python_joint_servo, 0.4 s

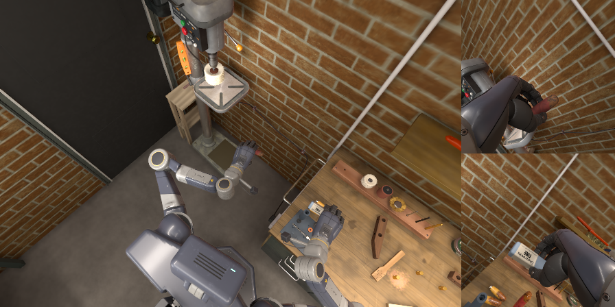R joints 48 92 -40 121 55 -93 49, 478 -159 333, 57 9 -82, 81 12 57, 24, tips 15 28 124, 21 67 125, 4 67 125, -13 66 121, -28 64 109. L joints 55 96 -75 125 22 -87 80, 538 214 262, 69 17 -71, -69 -16 -71, 18, tips 15 -30 124, 21 -63 125, 4 -63 125, -13 -61 121, -28 -60 110. Torso joints 520. Base. Camera 99 -58 1295, 32 30 -90, 66 -75 -1
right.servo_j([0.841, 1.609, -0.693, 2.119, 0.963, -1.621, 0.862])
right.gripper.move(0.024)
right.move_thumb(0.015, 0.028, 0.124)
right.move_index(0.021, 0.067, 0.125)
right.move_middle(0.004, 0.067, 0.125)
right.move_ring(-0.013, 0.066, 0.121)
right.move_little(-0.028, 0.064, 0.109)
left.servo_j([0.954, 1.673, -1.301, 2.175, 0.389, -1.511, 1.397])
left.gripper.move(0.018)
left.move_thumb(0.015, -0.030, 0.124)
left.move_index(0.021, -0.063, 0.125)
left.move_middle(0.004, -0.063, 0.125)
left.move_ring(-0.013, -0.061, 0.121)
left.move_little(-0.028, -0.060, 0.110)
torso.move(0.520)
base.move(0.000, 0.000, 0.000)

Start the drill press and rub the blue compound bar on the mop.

right.servo_j([0.839, 1.612, -0.693, 2.118, 0.963, -1.623, 0.864])
right.gripper.move(0.009)
right.move_thumb(0.015, 0.059, 0.112)
right.move_index(0.020, 0.050, 0.119)
right.move_middle(0.004, 0.060, 0.122)
right.move_ring(-0.013, 0.061, 0.120)
left.servo_j([0.956, 1.672, -1.301, 2.175, 0.389, -1.509, 1.397])
left.gripper.move(0.003)
left.move_thumb(0.017, -0.061, 0.111)
left.move_index(0.021, -0.044, 0.118)
left.move_middle(0.004, -0.054, 0.121)
left.move_ring(-0.012, -0.058, 0.120)
base.move(0.003, 0.114, -0.016)
